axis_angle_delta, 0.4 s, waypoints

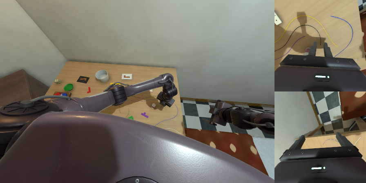R 412 -356 169, 44 3 -90, -90 9 -43, 110. L 428 -96 50, 4 -4 -100, -39 -92 2, 24. Base. Camera 118 15 728, 46 15 -87, 29 -96 0

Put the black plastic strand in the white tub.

right position: 0.0 0.1 0.1
left position: 0.1 -0.4 -1.4; rotation: 0.67 0.74 0.00 3.0
base: 0.0 0.0 0.0
